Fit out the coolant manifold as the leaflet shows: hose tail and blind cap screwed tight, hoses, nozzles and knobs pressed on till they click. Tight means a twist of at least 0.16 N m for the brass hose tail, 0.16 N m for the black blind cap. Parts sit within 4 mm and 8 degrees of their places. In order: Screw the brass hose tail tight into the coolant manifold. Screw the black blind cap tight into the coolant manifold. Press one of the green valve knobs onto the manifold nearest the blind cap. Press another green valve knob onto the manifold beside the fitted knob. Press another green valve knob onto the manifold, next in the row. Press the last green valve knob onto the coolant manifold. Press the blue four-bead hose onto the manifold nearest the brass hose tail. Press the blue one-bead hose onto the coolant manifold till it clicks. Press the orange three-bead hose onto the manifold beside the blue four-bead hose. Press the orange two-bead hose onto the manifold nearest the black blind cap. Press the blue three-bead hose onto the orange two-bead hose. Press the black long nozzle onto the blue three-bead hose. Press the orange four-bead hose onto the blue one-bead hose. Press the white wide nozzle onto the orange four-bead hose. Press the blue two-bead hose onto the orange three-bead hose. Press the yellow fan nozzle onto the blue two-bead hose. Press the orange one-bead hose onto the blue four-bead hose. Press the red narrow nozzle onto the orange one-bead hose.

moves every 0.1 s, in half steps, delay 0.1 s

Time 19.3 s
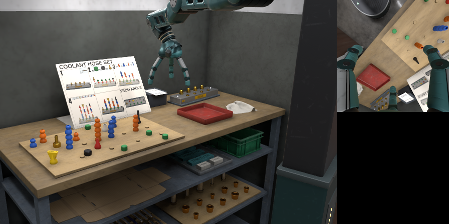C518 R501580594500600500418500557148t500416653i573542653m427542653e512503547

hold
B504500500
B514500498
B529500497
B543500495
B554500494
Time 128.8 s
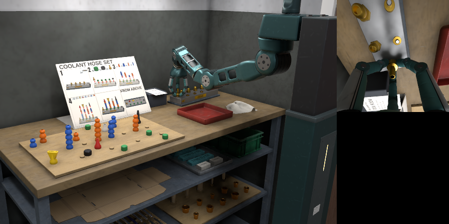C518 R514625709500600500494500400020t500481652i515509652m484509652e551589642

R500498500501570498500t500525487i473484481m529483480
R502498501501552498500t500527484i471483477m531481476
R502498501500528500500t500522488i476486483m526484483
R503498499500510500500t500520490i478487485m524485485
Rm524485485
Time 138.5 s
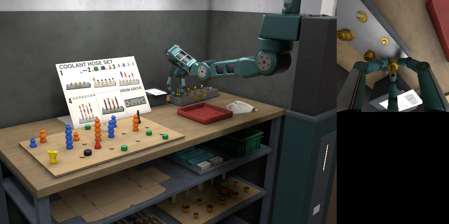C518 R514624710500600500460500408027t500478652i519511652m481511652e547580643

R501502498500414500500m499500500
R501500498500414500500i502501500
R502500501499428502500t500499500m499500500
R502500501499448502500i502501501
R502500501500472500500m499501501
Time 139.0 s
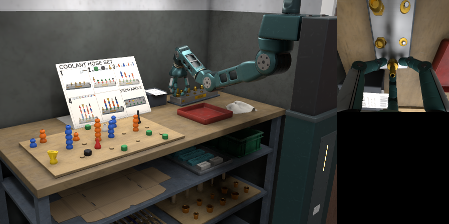C518 R514624710500600500528500404032t500475652i521512652m479512652e553592643

R500502500500490500500
hold
Rt500499501
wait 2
R501500498
R501502498
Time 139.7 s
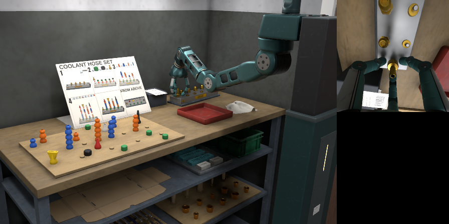C518 R514625710500600500536500407035t500474653i522513653m478513653e555593643

hold
hold
hold
R498500499500502500500t500506500i496497500m505497500
R498500499500504500500
R498500499500504500500t500506500i495497500m505497500
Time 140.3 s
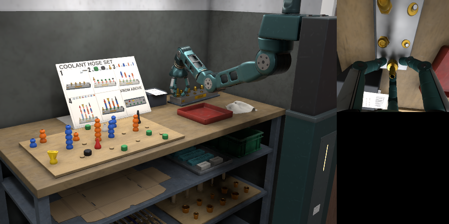C518 R514625709500600500535500406031t500476653i521512653m480512653e555594643

R500500500500504500500t500506500i495497500m505497500
R500500500500504500500t500501500i495497500m505497500
R500500500500508500500t500511495i487493493m513492493
R500500500500520500500t500522488i475485483m526485482
R500500500500534500500t500530482i466481473m534480472
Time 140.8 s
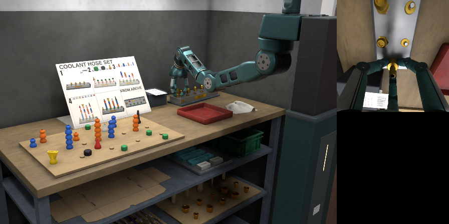C518 R514625709500600500529500404022t500480653i517510653m484510653e554593643

R500498500500556500500
R501498498500576500500t500528483m532481474
R501498498500586500500
R500498500501584498500
R501498498501570498500
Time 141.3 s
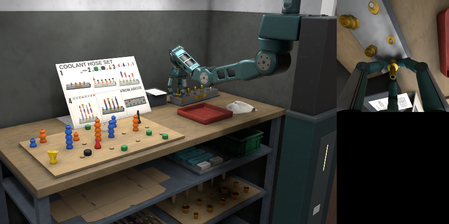C518 R514625710499600500471500404020t500481652i516509652m484509652e549587643

R501496498501550498500
R503496499500528500500
hold
hold
hold
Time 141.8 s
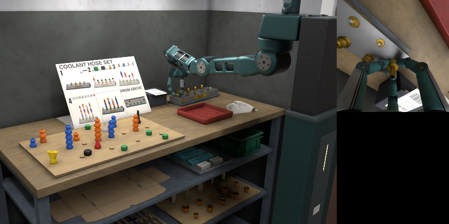C518 R514625710500600500443500418020t500481652i516509652m484509652e546575644

R501496498500498500500t500515493i482490490m518489490
R501496498500496500500t500499500i499500500m501500500
R501496498500494500500i501500500m499500500
R500498500498492499500t500499500i501501500m499501500
R500500500498480499500t500499499i501501499m499500499
R500500500500464500500t500498499i502501499m499501499
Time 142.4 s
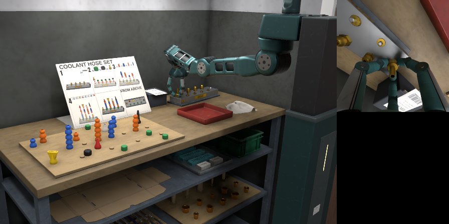C518 R514625709501600500447500415025t500479653i518510653m482511653e546576644

R501502498500442500500t500495499i504503499m495503499
R500500500499424502500t500495500i504502500
R502500501499414502500t500497501i503502501
R502500501502414501500m499501501
R502500501502428501500
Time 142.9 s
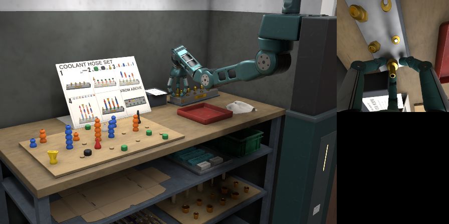C518 R514625709500600500505500400036t500473652i522513652m477513652e551589642

R500500500500448500500
R500500500500472500500
hold
R500500500499498502500
hold
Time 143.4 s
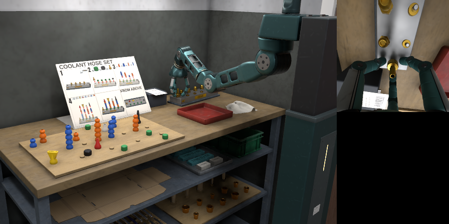C518 R514625710500600501536501407036t500474653i523513653m477513653e555594643

hold
R501500498500502500500t500504500i497498500m503498500
R501500498500504500500t500506500i495497500m505497500
R501500498500506500500t500506500m505497500
R500500500500506500500t500506500i495497500m505497500
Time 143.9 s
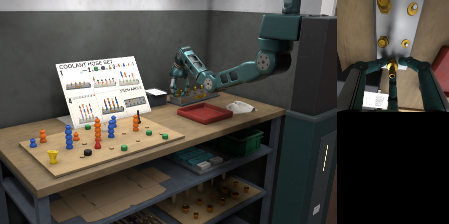C518 R514625709500600500535500406029t500478653i520511653m480511653e555594643

Rt500501500i495497500m505497500
R500500500498506499500t500502499i499499499m502499499
R500500500498520499500t500513494i486492492m515491492
R500502500500536500500t500524488i474485483m527484482
R500500500501558498500t500531482i467481474m535480473
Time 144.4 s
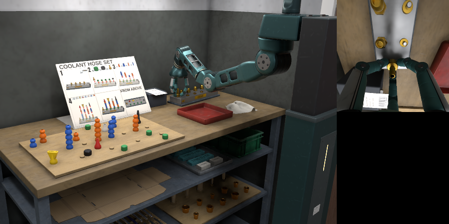C518 R514625709500600499524499403023t500480653i516510652m483510653e554593643

R500500500501576498500t500529483
R500498500501586498500i468482475
R500498500501584498500
R500498500501570498500
R501498498503552499500
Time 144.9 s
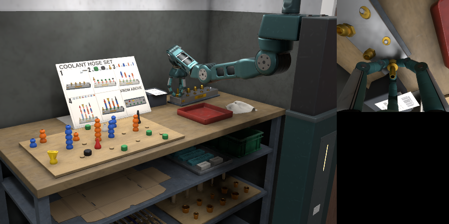C518 R514625709501600500458500409021t500481652i516509652m484509652e548583643

R503498499502530501500
hold
hold
hold
R502498501498498499500t500515493i482490490m519489489
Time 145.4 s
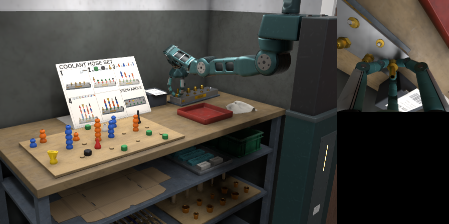C518 R514625709500600501442501418021t500481652i516509652m484509652e546575644

R500498500498496499500t500499500i499500500m501500500
R500498500500494500500i501500500m499500500
R502498501500492500500t500499500i501501500m499501500
R502500501500480500500t500499499i501501499m499501499
R500500500500464500500t500498499i502501499m499501499
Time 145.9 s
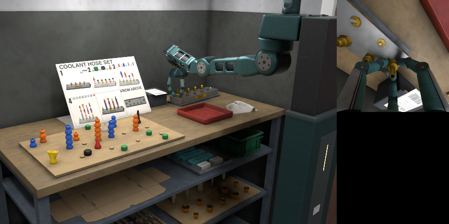C518 R514625710501600500446500416026t500479653i518510652m481511653e546575644

R501500498500442500500t500495500i504502500m496502499
R501500498499422502500
R500502500499412502500
R500500500500414500500
R502500501500430500500i501501500
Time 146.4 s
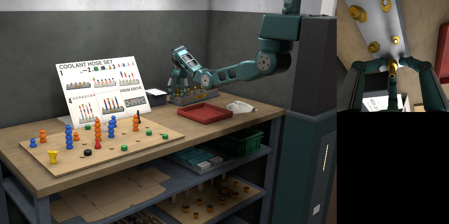C518 R514625709500600500505500400034t500474652i521512652m477513652e551590642

R500500500500448500500
R500500500500472500500
R500500500499490502500
R500500500499498502500
hold
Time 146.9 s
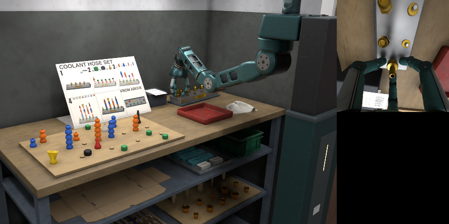C518 R514625710500600500536500407036t500474652i522513652m477513652e555593643

hold
R501500498500502500500t500503500i498499500m502499500
R501500498500504500500t500505500i496498500m504498500
R500500500500506500500
R500500500500506500500t500505500i496498500m504498500
R500500500500504500500t500499500i496498500m504498500
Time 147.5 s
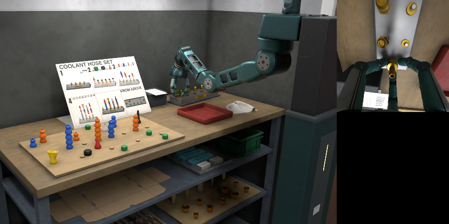C518 R514625710500600500533500406028t500478653i519511652m480511652e555594643

R500500500500506500500t500499499i496498500m504498500
R500500500500520500500t500499499i499499500m499500500
R500500500500536500500t500513495i488493493m512493493
R500500500500558500500t500522490i476486484m524486484
R500500500501576498500t500522490m525486484
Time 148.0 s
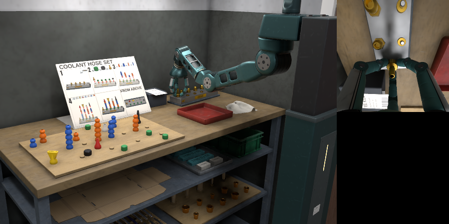C518 R514625709500600500515500401022t500480652i516509652m482510652e553593643

R498500499501584498500i477487485
R500498500500584500500t500522488i474485482m527485482
R500498500500570500500t500525486i471484479m530483479
R500498500501552498500t500527485i469482477m532482477
R500498500501528498500
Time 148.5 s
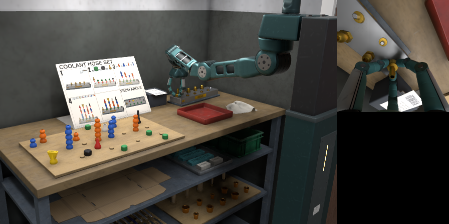C518 R514625709500600500449500414020t500481651i515509651m483510651e547580643

R502498501500510500500
hold
hold
R500498500500498500500t500514493i483490490m517490490
R500498500500496500500t500499500i499500500m501500500
R500498500500496500500i501500500m499500500
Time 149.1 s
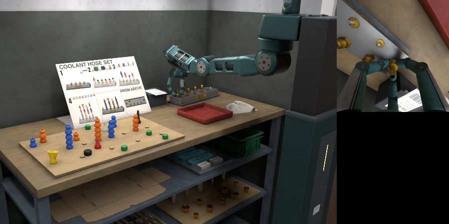C518 R514625709500600500443500418021t500481651i515509651m483510651e546575644

R500498500500492500500t500499500i501501500m499501500
R500500500500480500500t500499499i501501499m499501499
R500500500500464500500t500498499i501501499m499501499
R500500500499442502500t500498499i502501499m498501499
R500500500499424502500t500498500m499501500
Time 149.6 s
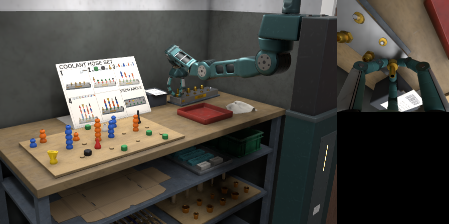C518 R514625709500600500456500410027t500478651i518510651m481511651e547581643

R503502499500414500500t500499500
R503502499500414500500t500499501i502501501m499500501
R502500501500428500500t500498501i503501501m499501501
R500500500500448500500
R500500500500472500500i502501501m499501501
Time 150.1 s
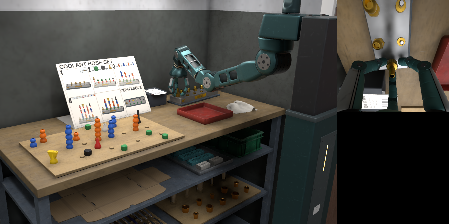C518 R514625709500600500524500403032t500475652i520512651m479512652e554593643

hold
hold
Rt500502500i498499500m502499500
R498500499500504500500t500504500i496498500m504498500
R498500499500506500500m504497500
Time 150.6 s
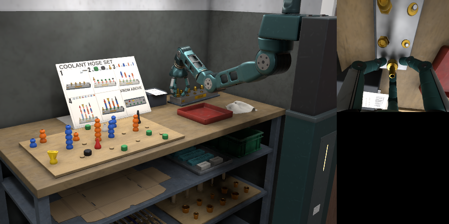C518 R514625709500600500535500406034t500475652i522513652m478513652e555594643

Rt500504500i496498500m504498500
R500500500500504500500t500504500i496498500m504497500
R500500500500508500500t500499500i496498500m504497500
R500500500500520500500t500501500i499499500m501499500
R500500500500534500500t500511495i486492492m514492492
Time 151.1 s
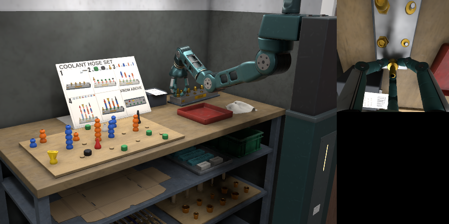C518 R514625709500600500531500405024t500479653i518510653m483510653e554593643

R500500500498556499500t500522489i474485482m526485482
R500500500498576499500t500528484i467481474m533481474
R500498500500586500500
R500498500501584498500i469482476
R500498500501570498500
